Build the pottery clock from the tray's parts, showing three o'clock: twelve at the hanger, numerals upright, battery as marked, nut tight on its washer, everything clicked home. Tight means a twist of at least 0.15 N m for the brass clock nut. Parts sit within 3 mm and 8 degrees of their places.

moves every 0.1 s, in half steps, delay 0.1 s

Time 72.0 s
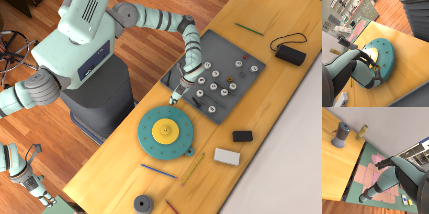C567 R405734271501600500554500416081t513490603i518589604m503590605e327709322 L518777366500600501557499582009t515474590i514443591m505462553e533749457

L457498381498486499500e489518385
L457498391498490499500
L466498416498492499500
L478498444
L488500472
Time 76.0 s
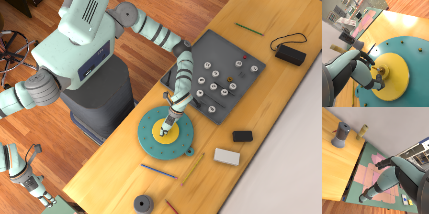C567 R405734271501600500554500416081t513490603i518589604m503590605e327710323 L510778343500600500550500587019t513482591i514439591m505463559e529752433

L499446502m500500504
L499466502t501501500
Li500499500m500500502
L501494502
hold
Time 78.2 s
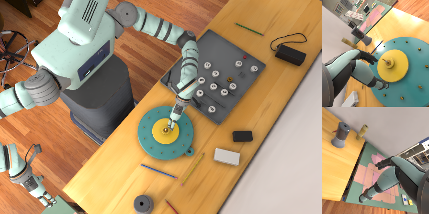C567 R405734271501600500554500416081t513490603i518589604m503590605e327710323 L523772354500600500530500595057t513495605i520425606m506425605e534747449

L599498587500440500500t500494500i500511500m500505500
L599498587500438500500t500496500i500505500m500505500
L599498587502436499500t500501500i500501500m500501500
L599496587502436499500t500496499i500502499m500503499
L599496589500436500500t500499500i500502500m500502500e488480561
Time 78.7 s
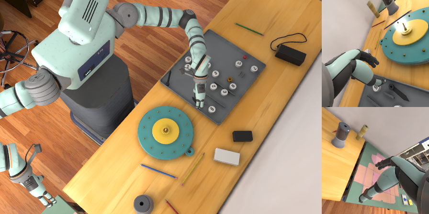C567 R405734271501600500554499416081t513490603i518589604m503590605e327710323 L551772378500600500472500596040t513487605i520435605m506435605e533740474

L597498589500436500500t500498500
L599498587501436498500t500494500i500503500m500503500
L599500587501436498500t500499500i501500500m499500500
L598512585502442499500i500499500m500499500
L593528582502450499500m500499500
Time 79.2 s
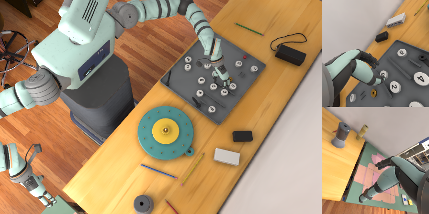C567 R405734271501600500554499416081t513490603i518589604m503590605e327710322 L581773404500600500419500559033t513483604i520437605m505437605e530735485

L577548568499462498500
L556562551499474498500
L531552529502484499500
L511534511
L502516501
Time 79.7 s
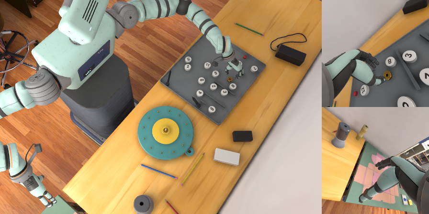C567 R405734271501600500554499416081t513490603i518589604m503590605e327710322 L594785415500600500408500539035t513484604i520437605m505437605e529740485

hold
hold
hold
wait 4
L496504501500498500500
L496514501
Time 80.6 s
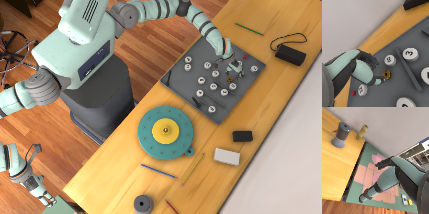C567 R405734271501600500554499416081t513490603i518589604m503590605e327710322 L594787415500600500408500539035t513484604i520437605m505437605e529741485

L496526501
L496534501
L498528501
L498516501
L498508501
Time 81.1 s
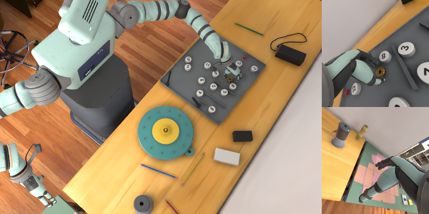C567 R405734271501600500554499416081t513490603i518589604m503590605e327710322 L594795415500600500408500539035t513484604i520437605m505437605e528744484

L498504501
hold
Lt500497500i500503500m500502500
Lt500495500i500505500m500505500
hold
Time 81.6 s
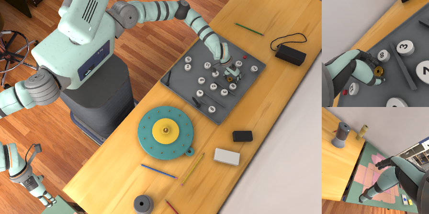C567 R405734271501600500554499416081t513490603i518589604m503590605e327710322 L594795415500600500408500539034t513484604i520437605m505438605e528745484

Lt500495500i500505500m500505500
Lt500495500i500505500m500505500
L501500502t500494500i500505500m500505500
Lt500493500i500505500m500505500
Lt500498500i500505500m500499500
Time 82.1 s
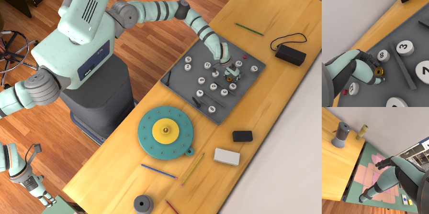C567 R405734271501600500554499416081t513490603i518589604m503590605e327709322 L594795415500600500408500539025t513482605i520445605m505445605e528745484

L501502502t500496499i500502500m500501500
Lt501490498i499502499m500503499
Lt501484496i499504498m500506498
Lt502481495i499506498m500507497
hold
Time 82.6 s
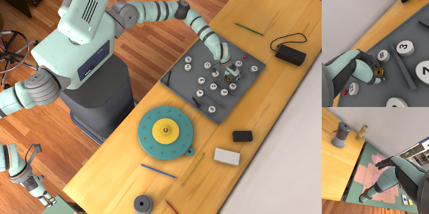C567 R405734271501600500554499416081t513490603i518589604m503590605e327710322 L594795415500600500408500539022t513481605i520447605m506446605e528745484

Lt501483496
Li499507498
hold
hold
L501486502
L498468501
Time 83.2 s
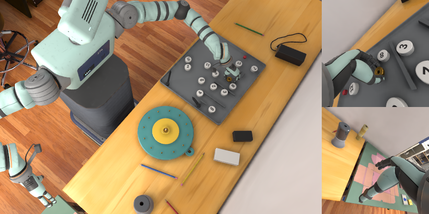C567 R405734271501600500554500416081t513490603i518589604m503590605e327710322 L594795415500600500408499539022t512480605i520447605m506446605e528744484

L487440489
L471420477499502498500
L447416459499506498500
L428424443498508501500
L416446430499510502500
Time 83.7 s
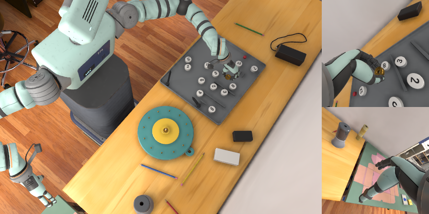C567 R405734271501600500554499416081t513490603i518589604m503590605e327710323 L583776406501600500409501542022t512480605i520447605m506445605e530737484

L410472421501512502500
L407488420500514500500
L405494420500516500500
L406496422501520502500
L406496422501522502500
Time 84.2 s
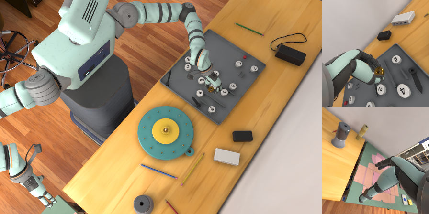C567 R405734271501600500554500416081t513490603i518589604m503590605e327710322 L558773384501600500416500554022t512480605i520447605m506445605e534740471

L405496420498522501500
L405498420498522501500
L408498422501520502500
L408496424501518502500
L406496424498516501500
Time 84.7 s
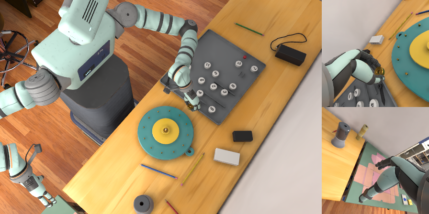C567 R405734271501600500554500416081t513490603i518589604m503590605e327710322 L533773362500600501428500570022t512480605i520447605m506445605e535745449

L408498424498514501500
L414498428498510501500
L422496437498508501500t503484496
L443496453500506500500
L463496473500504500500
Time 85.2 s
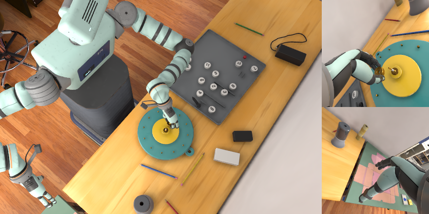C567 R405734271501600500554500416081t513490603i518589604m503590605e327710323 L511773343501600500435500576022t513480605i520447605m506445605e529747426

L483500490
L496504499
L501502502499500502500
hold
hold
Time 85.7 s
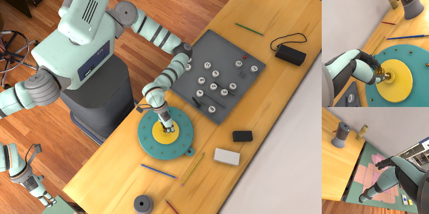C567 R405734271501600500554500416081t513490603i518589604m503590605e327710323 L509774342500600500436500576022t513480605i520446605m506445605e528747424

hold
hold
L499496504
L500496506
hold
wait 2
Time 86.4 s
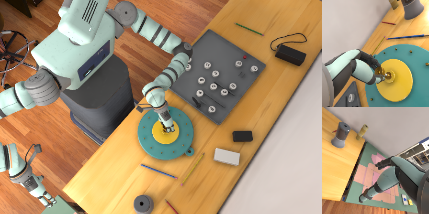C567 R405734271501600500554500416081t513490603i518589604m503590605e327710323 L509774342500600500436500577022t513480605i520446605m506445605e528747425

L502500501
L502504501
L501508502499500498500
L501512502t501484496
L501516504
L499520504
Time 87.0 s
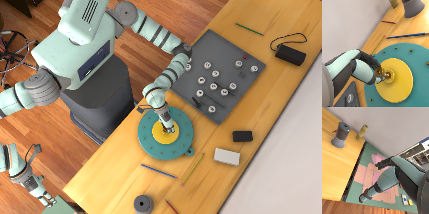C567 R405734271501600500554500416081t513490603i518589604m503590605e327710323 L510777342501600500436500577022t513480605i520446605m506445605e528749425

L499522502
L499522502
L501518502
L501512502
hold
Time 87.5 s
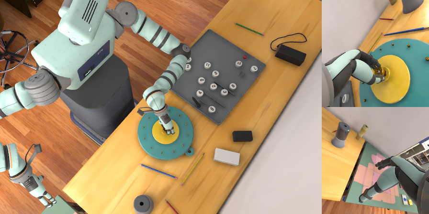C567 R405734271501600500554499416081t513490603i518589604m503590605e327710323 L509783342501600500436500577022t513480605i520447605m506446605e527753427

L501500502
hold
hold
L501500504500522500500
L499502504500548500500
L499502504500576500500
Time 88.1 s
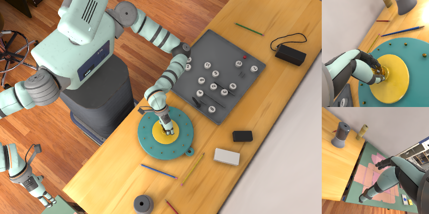C567 R405734271501600500554500416081t513490603i518589604m503590605e327709322 L509784342501600500456500590022t513480605i520446605m506446605e528752430

L499502504502600501500e518490541
L499502504500610500500
L501500504498612501500
L501500504500612500500e498490480
L501500504500612500500t500485497
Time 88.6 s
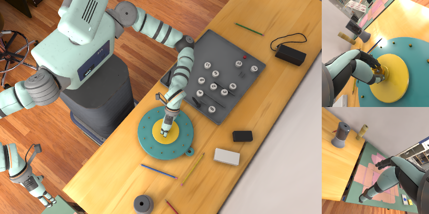C567 R404734271501600500554499416081t513490603i518589604m503590605e327709322 L509784342501600501546499589022t514479605i520445605m506445605e531748433

L501500504501614502500
L501500504501614502500
L501500502500612500500
L501500502500608500500t500489497i499507498m500506498
L501500502500588500500t500496499i500502499m500502499
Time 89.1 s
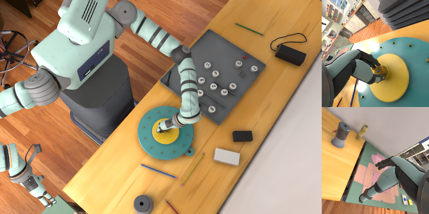C567 R405734271501600500554499416081t513490603i518589604m503590605e327709322 L509784343500600500600500505022t513479605i521445606m506445605e524742412

L501500502500562500500t500501500i500499500m500499500
L501500504499534498500t500501500i500499500m500499500
Lt500502500i500498500m500498500
Lt500502500i500498500m500498500
L499496502500500500500t500505500i499494500m500495500
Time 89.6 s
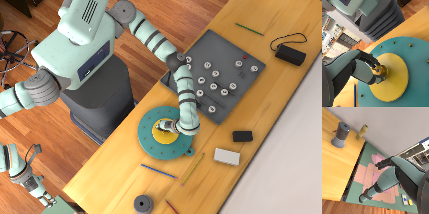C567 R405734271501600500554500416081t513490603i518589604m503590605e327709323 L509784343501600500597499476027t514481605i521442606m506442605e520739405

L499496502t499503500m500495500
Li499497500m500497500
L499496502500498500500t499500500
L499496502500482500500
L501498504500462500500
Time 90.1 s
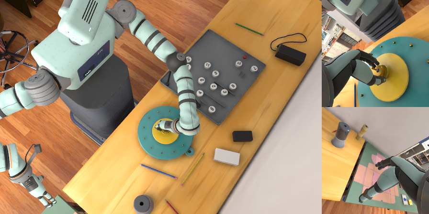C567 R405734271501600500554500416081t513490603i518589604m503590605e327710323 L509784342501600500598500481034t513484605i520437606m506437605e521739406

L501498504500436500500
L501498502498410501500
L499498502498398501500
L499496504498396501500
L501496502498396501500e520522573
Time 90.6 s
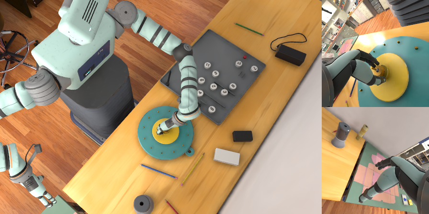C567 R405734271501600500554499416081t513490603i518589604m503590605e327710323 L509784342501600501581498559034t513484605i520437606m506437605e529746426

L501498502498396501500
L499498502498396501500
L499498502498396501500e503508524
L499498502498396501500
L501496502498396501500
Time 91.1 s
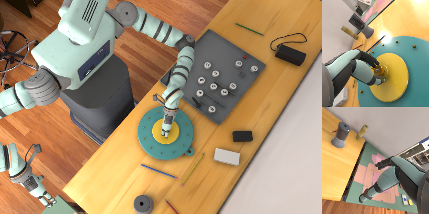C567 R405734271501600500554499416081t513490603i518589604m503590605e327709323 L509784343501600501495499600034t513484605i520437606m506437605e531748435

L501496502498394501500
L501498502500394500500t500496500i500503500m500502500
L501498502499394498500t500493500i500506500m500505500
L501496502501398498500i500506500m500505500
L501496502501420498500t500494500i500506500m500505500
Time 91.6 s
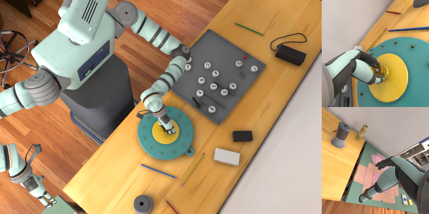C567 R405734271501600500554500416081t513490603i518589604m503590605e327709323 L509784343499600500414500550026t512480605i520442606m506441605e524752420

L501496502501448498500t500500499i500507500m500505500
L501498502501486498500i500501500m500505500
L501498502500526500500t502492498i499504499m500502499
L499498504500564500500t502485497i499505498m499503498
L499496502500590500500t502480495i499508497m499505497
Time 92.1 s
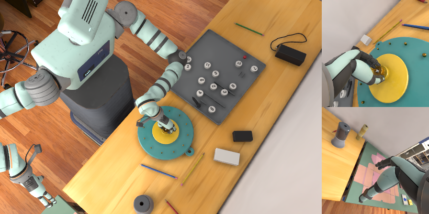C567 R405734271501600500554500416081t513490603i518589604m503590605e327709323 L509784342500600500415500552023t513479604i520444606m506444605e524752421

L501496502500602500500t501482495
L501496502500606500500m500506498
L501496502500606500500t501484496
L501496502500606500500
L501496502498606501500
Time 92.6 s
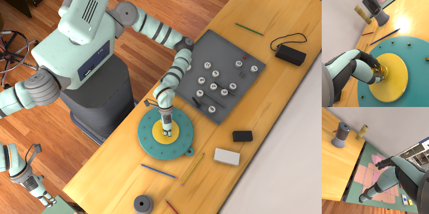C567 R405734271501600500554499416081t513490603i518589604m503590605e327709323 L509784343501600501507499600022t513478605i520444605m505444605e531748435

L501496502498604501500
L501496502499604502500
L500494500501604502500e486498448
L500496500500604500500
L498496501500606500500t499485496i498510498
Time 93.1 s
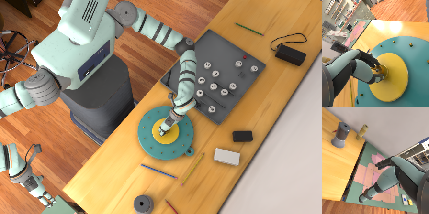C567 R405734271501600500554499416081t513490603i518589604m503590605e327710323 L509785343501600500587499550022t513478605i521444605m505444605e530746426

L499494502501606502500
L499494502501602502500t499488497i499508498m500505498
L499496502500582500500t500495499i500503499m500502499
L499494502500558500500t501500500i500499500m500499500
L499494502502532499500t501501500i500498500m500499500
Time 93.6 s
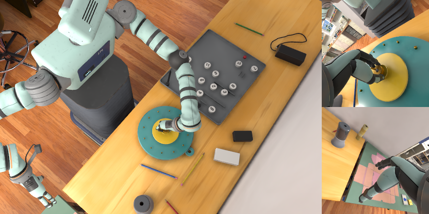C567 R405734271501600500554500416081t513490603i518589604m503590605e327710323 L509784342500600500598500481024t513479605i521443606m505443605e521739407

Lt501501500i500498500m500498500
L499496502499502498500t500502500i500498500m500498500
Lt500505500i500495500m500495500
Lt499504500m500497500
Li499498500m500498500
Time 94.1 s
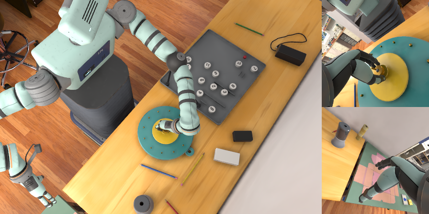C567 R405734271501600500554499416081t513490603i518589604m503590605e327710323 L509784342501600500597499476033t513483605i521438606m505438605e520738405

L499496504500498500500t499500500
L499498504500484500500
L499498502500466500500
L501498502498438501500
L501498502498412501500
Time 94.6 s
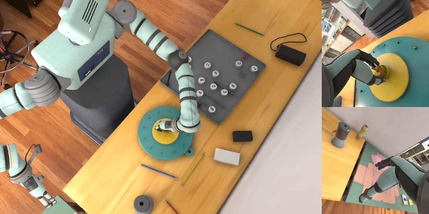C567 R405734271501600500554500416081t513490603i518589604m503590605e327710323 L509784342501600500600499503033t512483605i520438606m505438605e524741412

L501498504498398501500
L501496504498396501500
L499496502499394502500
L499498502499394502500
L499498502498396501500
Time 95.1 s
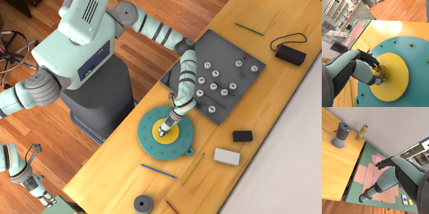C567 R405734271501600500554499416081t513490603i518589604m503590605e327710323 L509785342501600501553499585033t512483605i520438606m505438605e532746433

L499496502498396501500e505504524
L501496502498396501500
L501498502498396501500
L501496502498394501500
L501498502500394500500t500497500i500504500m500502500
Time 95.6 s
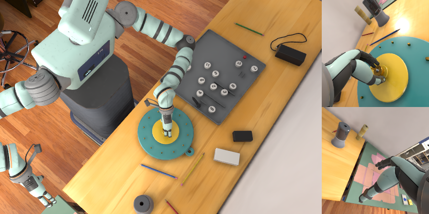C567 R405734271501600500554500416081t513490603i518589604m503590605e327710323 L509784343499600500458500591033t512483605i520438606m505438605e531747432

L501498502501394498500t500494500i500507500m500505500
L501496502501396498500t500494500i500507500m500505500
L501496502499416498500t500497500i500508500m500505500
L501496502501442498500t500500499i500502499m500505500
L501496504501482498500m500503500
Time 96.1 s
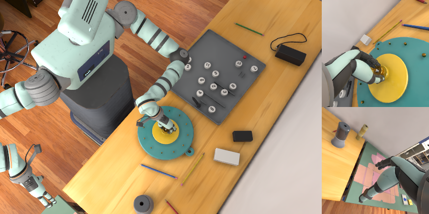C567 R405734271501600500554500416081t513490603i518589604m503590605e327710322 L509784342500600500404500530025t512481605i520444606m505444606e523748415

L499496502499522498500t501491498i499506498m500502499
L499498504500560500500t502485497i499509498m500504498
L499498502502588499500
L499496502500602500500t501486497i499509498m500505498
L501496502500606500500t501485496i498510497m500506497
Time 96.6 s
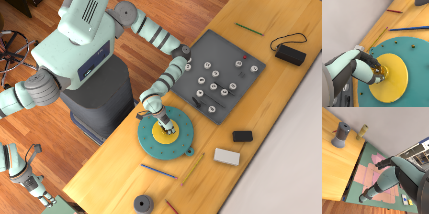C567 R405734271501600500554499416081t513490603i518589604m503590605e327710323 L509784342500600500438500578022t513479605i521445606m505444605e528749427

L501496502500606500500t501483496i498511497m500507497
L501496502500606500500
L501496502498606501500
L501496502499604502500
L501496502501604502500
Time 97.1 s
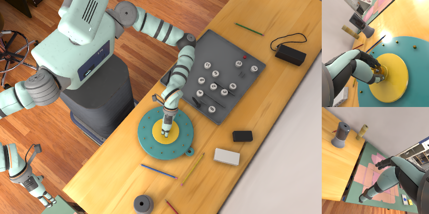C567 R405734271501600500554499416081t513490603i518589604m503590605e327710323 L509784342501600501532499595022t513479605i520445606m505444605e533745435

L501496502500606500500
L501496502500606500500
L501496502501606502500
L501496502501606502500
L501496502500602500500t500486496i498510497m500506498
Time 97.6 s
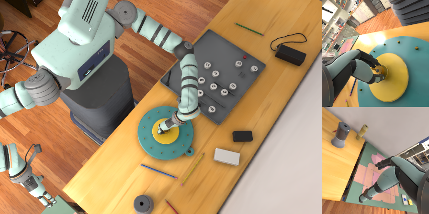C567 R405734271501600500554499416081t513490603i518589604m503590605e327710323 L509784342500600500597500524022t513478605i521445606m505444605e527742418

L501496502500584500500t500494499i499504499m500502499
L499496502500560500500t500501500i500499500m500499500
L499496502500534500500
Lt500502500i500499500m500499500
L501496504501502498500t500502500i500498500m500498500
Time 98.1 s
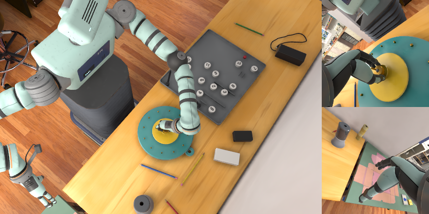C567 R405734271501600500554500416081t513490603i518589604m503590605e327710323 L509784342500600500597500477025t513480605i521443606m505442605e521738406

Lt500504500i500496500m500495500
Li499493499m500493500
Li499496499m500496500
Lm500499500
Li500501500m500501500
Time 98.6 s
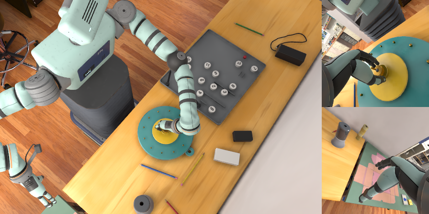C567 R405734271501600500554500416081t513490603i518589604m503590605e327710323 L509784342501600500597499477035t513484605i520437605m506436605e521737405

L499498502500486500500
L499498502500468500500m500501500
L499498504498440501500t500499500
L499496502498414501500
L501496504498400501500
